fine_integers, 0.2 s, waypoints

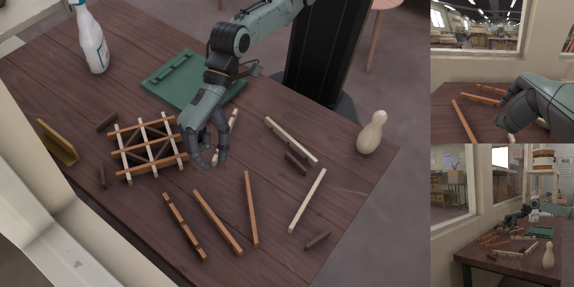R 760 33 80, 28 47 -84, 89 -45 6, 10, tips 19 35 148, 21 77 150, 8 52 88, -14 49 79. Base. Camera 1151 296 777, -50 -33 -80, -52 85 -2
75973,3331,7952,-23601,-14878,-7435,972,1947,3544,14823,2060,7693,14974,825,5159,8825,-1398,4871,7921,0,0,0

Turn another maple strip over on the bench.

70825,4239,8151,-23379,-14986,-7456,950,1936,3559,14823,2037,7682,14967,824,5241,8969,-1397,4875,7941,-5,0,-1
